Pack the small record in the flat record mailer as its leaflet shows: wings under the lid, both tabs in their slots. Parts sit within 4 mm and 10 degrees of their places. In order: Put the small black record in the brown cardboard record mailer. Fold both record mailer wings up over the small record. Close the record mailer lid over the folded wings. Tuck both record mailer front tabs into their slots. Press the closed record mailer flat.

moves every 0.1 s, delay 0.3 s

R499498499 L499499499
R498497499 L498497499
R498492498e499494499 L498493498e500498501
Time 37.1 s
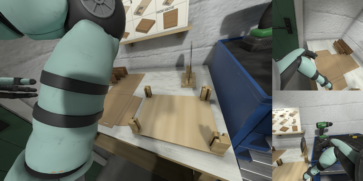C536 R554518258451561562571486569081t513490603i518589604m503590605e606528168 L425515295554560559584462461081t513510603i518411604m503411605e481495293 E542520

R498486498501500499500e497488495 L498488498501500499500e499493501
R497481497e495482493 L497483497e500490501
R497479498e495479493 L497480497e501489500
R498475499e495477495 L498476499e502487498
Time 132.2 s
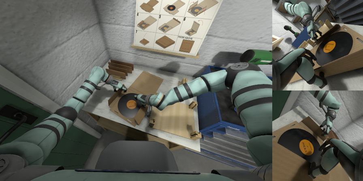C554 R502637325489599511430485570026t513513590i513567591m505537563e584555303 L469637347515599498402515515027t513488591i513433592m505463562e416601286 E501549

R501505496495497496500 Lt501498499
R502510495492493491500
R502509496492494491500t500498500
R501507497493496492500 Lt500499499
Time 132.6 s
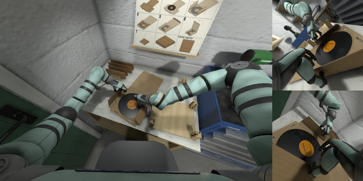C554 R502637324490599509430487570025t513514590i513567591m505537563e584554304 L469637347515599498402516515027t513488591i513433592m505463562e416601286 E501549

R501506498494496493500t500498501
R502506498494497493500t500498501
R502508497493497490500
R501510497492497488500
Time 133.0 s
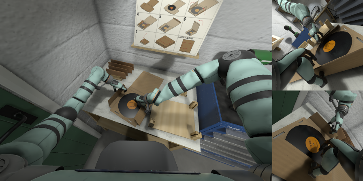C554 R503641322503600497423505564026t513513590i513567591m505537563e574546307 L469637347515599498402516515026t514487590i513433592m505463562e416601286 E501549

R500509498492498489500t500499500 Lt500500499
R500506499493498491500
R501502500
R502500499499500498500 Lt499500500
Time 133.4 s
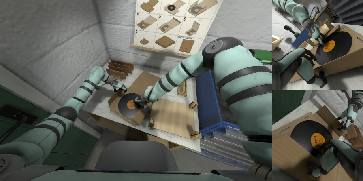C554 R504646321519597486423524559027t513512591i513567591m505537563e558538309 L469637347515599498402516515026t514487590i513433592m505463562e416601286 E501549

Ri500502501
Rt500501500
Ri499502502 Lt501499499
L503497495500499500500
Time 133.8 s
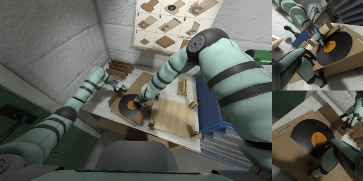C554 R504646322525595481424531556028t513511591i513565590m505537563e544532307 L469637347516599498402516515027t513488590i513433592m505463562e417601286 E501549

Ri499503502 L505495491500498500500
Rt499501500 L508494491
L510495492
Rt499502499 L511496493e506505497
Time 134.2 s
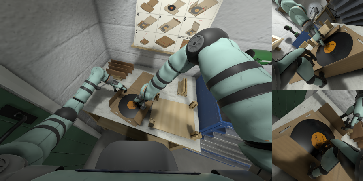C554 R504646322525595481424531556027t513511591i513565591m505537563e543532307 L470636346516599498402516514027t513488590i513433592m505463562e416601285 E501549

L511497494t502500500e506505497
Ri499504501 L508498496
Rt500501500
Rt501500500
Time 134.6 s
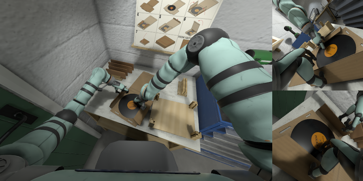C554 R504646322525595481424531557027t513512590i513566591m505537563e543532307 L473635343516599498402516513027t513488590i513433592m505463562e416603284 E501549

L501499499
L502499498t502500500
Ri499504501 L505500496
L508501494500501500500
L506506495501501502500
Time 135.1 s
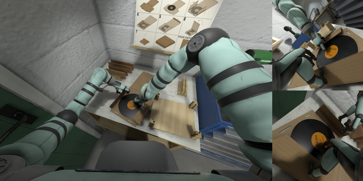C554 R504646322525595481424531556026t513513590i513566591m505537563e543532307 L475635342516599498402516513027t514488590i513433592m505463562e417604283 E501549

L503512497501501504500
Rt501500501 L501516498501501505500t502500500
L501517499501501506500
L501516499501502506500t501500500
